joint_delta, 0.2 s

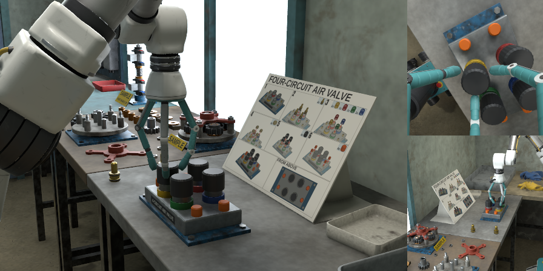R joints 153 11 -117 127 130 -55 149, 423 50 99, 0 0 -100, 51 -86 0, 52, tips 0 -33 200, 28 16 199, -28 16 200. Torso joints 201. Camera -18 -870 433, 48 84 -25, 87 -50 0

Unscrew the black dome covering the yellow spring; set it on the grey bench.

R499501501500499499497499t500502500i498499500m502499500
